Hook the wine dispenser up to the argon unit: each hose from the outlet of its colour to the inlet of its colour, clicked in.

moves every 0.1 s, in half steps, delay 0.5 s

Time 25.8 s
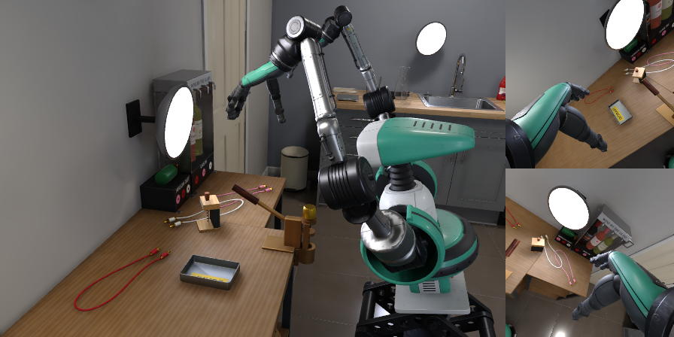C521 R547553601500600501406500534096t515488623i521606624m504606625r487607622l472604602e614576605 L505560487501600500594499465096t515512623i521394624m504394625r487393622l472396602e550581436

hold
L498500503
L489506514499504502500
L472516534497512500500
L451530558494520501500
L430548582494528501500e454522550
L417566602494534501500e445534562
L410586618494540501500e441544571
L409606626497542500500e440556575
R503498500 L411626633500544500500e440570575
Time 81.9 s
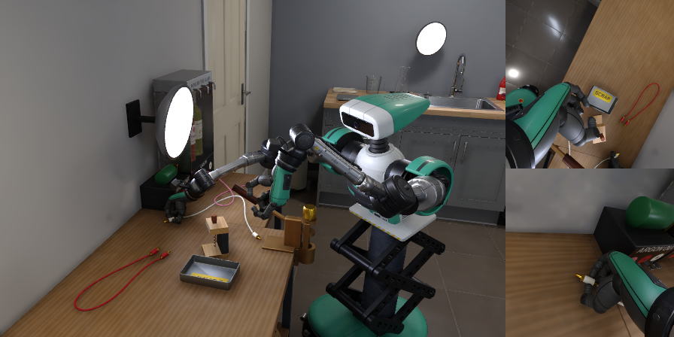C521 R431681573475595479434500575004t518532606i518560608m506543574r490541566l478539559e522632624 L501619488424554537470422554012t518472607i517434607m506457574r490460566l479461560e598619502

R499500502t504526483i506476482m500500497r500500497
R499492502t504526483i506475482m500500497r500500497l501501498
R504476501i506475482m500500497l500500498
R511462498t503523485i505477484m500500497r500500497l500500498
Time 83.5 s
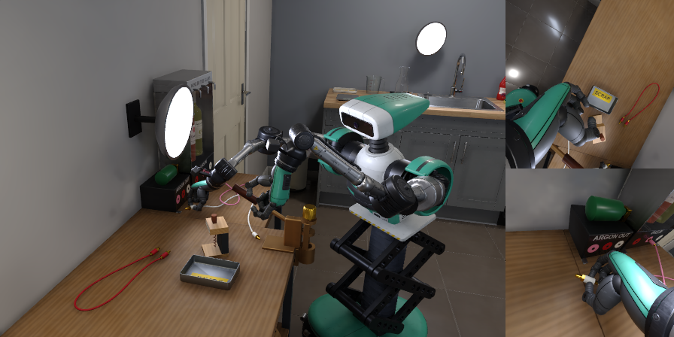C521 R453671583472594483449500586000t518535605i519557607m506544563r490542556l478542551e519624648 L501619488424554537470422554012t518472607i517434607m506457574r490460566l479461560e598619502

R500508553459544501500t503523485i505477483
R500508550459542501500t503519488i505480486m500501498r500501498l500501499
R501508548459540501500t502515491i503484490
R502508544463538502500t502511494i503487493m500501499
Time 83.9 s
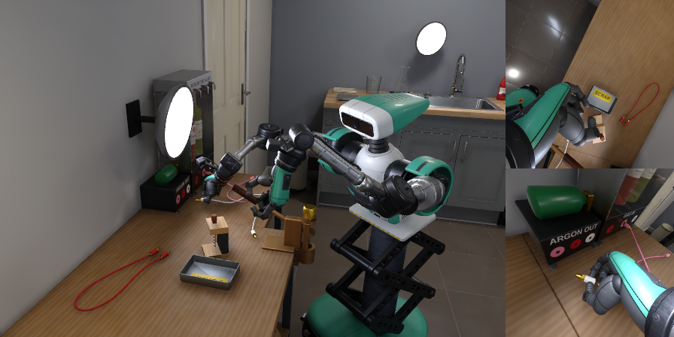C521 R458672597466592478475514596000t518536605i519557607m506545562r490543556l478542551e519625660 L501619488424554537470422554012t518472607i517434607m506457574r490460566l479461560e598619502

R500506536472530501500m500500501r499500500l500499500
R500502523480520500500
R500500510
Ri503487492m500500501r500500501l501500501
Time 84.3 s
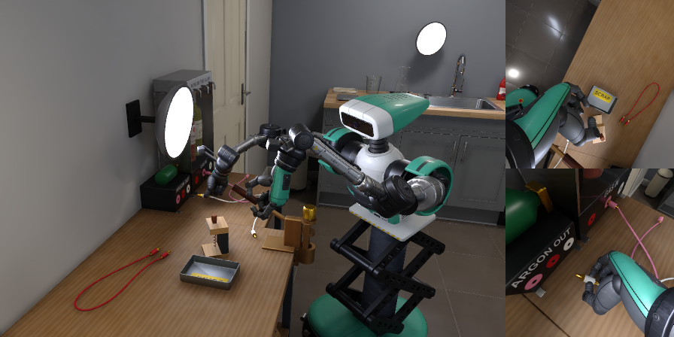C521 R458673607457583464503542591001t518536605i519557607m506545561r490544555l478543550e523629674 L501619488424554537470422554012t518472607i517434607m506457574r490460566l479461560e598619502

R500500500500500500500
hold
hold
R502498501
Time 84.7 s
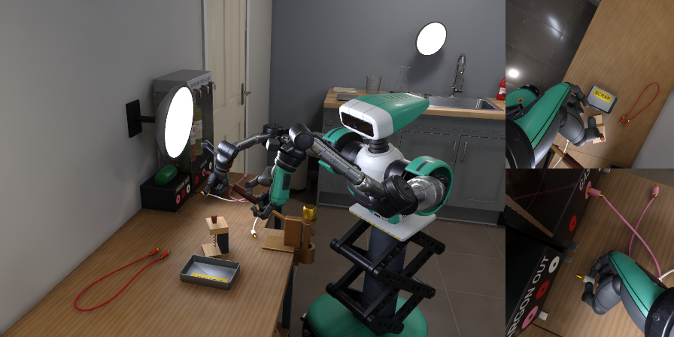C521 R458674613449575458519558579002t518535605i518557608m506546561r489544554l477542550e525631680 L501619488424554537470422554012t518472607i517434607m506457574r490460566l479461560e598619502

hold
hold
hold
hold
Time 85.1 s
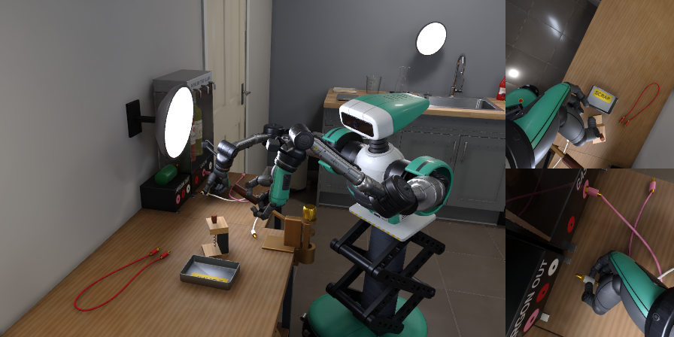C521 R457674613449575458520558579002t518535605i518557608m506546562r489544556l478542551e525631680 L501619488424554537470422554012t518472607i517434607m506457574r490460566l479461560e598619502

R492498501
R481494505
R467492507500502497500
R460490510
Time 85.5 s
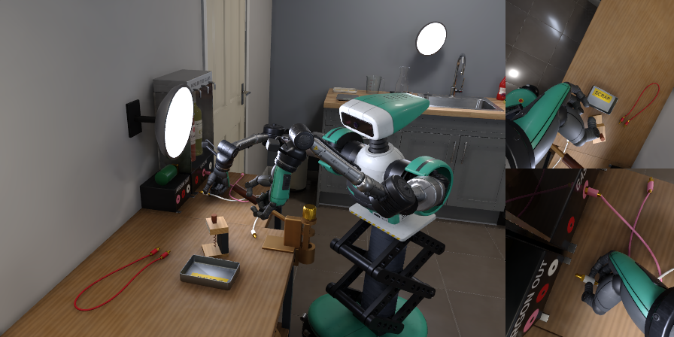C521 R458674613449575458520558579002t518535605i518557608m506546562r489544556l478542551e525631681 L501619488424554537470422554012t518472607i517434607m506457574r490460566l479461560e598619502

R463492509
R471492508
R481494505
R485496503
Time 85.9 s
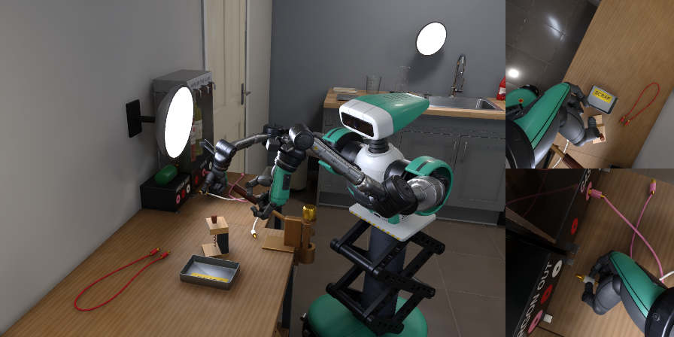C521 R454673614449575458520558579002t518535605i518557608m506546562r489544556l478542551e525631679 L501619488424554537470422554012t518472607i517434607m506457574r490460566l479461560e598619502

R489500502
R493500502
hold
Rt502515492i503484490
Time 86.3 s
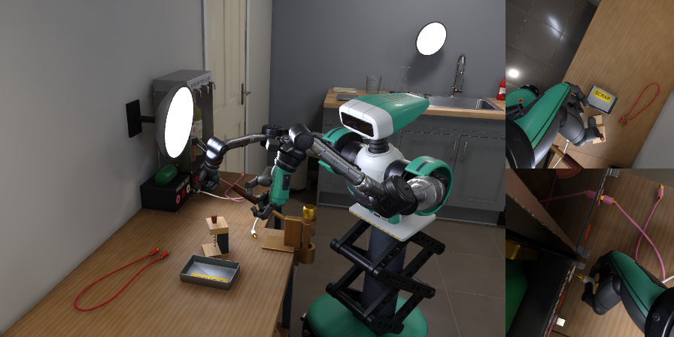C521 R447672616450575458521558579002t518535605i518557608m506546562r489544556l478542551e523630676 L501619488424554537470422554012t518472607i517434607m506457574r490460566l479461560e598619502

Rt503518490i504482487
R497500500500502500500t504521488i505479485
Rt504523485i505477482
Rt505526482i506476480
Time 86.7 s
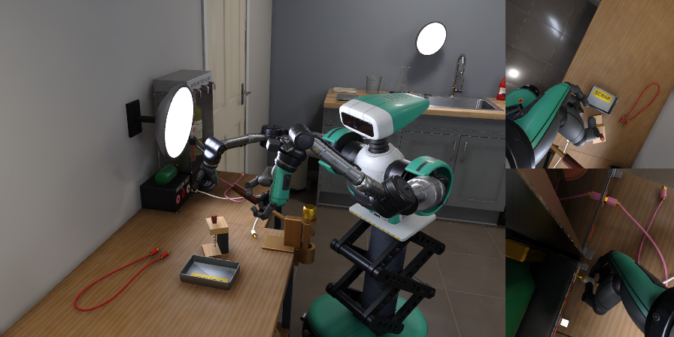C521 R446672616449575458521558579002t518535605i518557608m506546562r489544556l478542551e523630675 L501619488424554537470422554012t518472607i517434607m506457574r490460566l479461560e598619502

Rt505527481i507475479
R498498503501502506500
R499496504501506508500
R498496506502508511500
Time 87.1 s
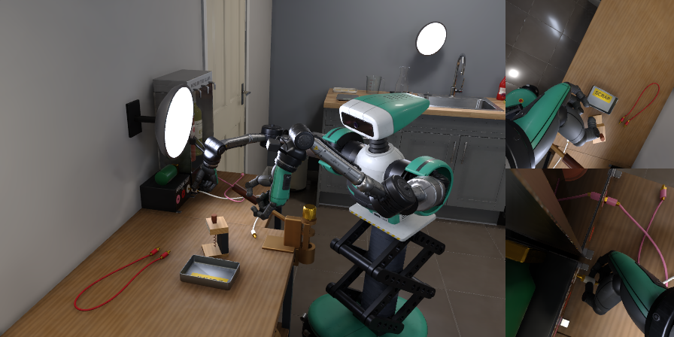C521 R446672616449575459522558579001t518535605i519557607m506546562r489544556l478542551e523630675 L501619488424554537470422554012t518472607i517434607m506457574r490460566l479461560e598619502

R498494506503510512500
R498494506505510514500
R496492505503510512500
R494492505503510510500
R490490507502510507500
